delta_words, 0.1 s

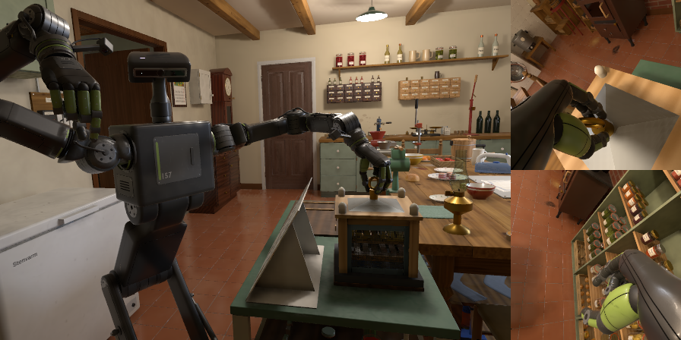R -298 27 609, 0 100 0, 71 0 -70, 22, tips 15 21 124, 15 72 125, 6 43 74, -10 40 66, -21 39 60. L 351 250 1022, -1 100 -1, -73 0 68, 16, tips 16 -30 124, 25 -60 126, 6 -61 125, -9 -40 58, -21 -40 52. Base. Camera 514, -1 17 99, 100 4 0

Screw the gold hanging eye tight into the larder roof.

R right 0 tipaway 0 close 1t500500500i500500500m500500500r500500500l500500500 L right 0 cw 19 close 15t501478492i497513495m500510496r499499499l500499499
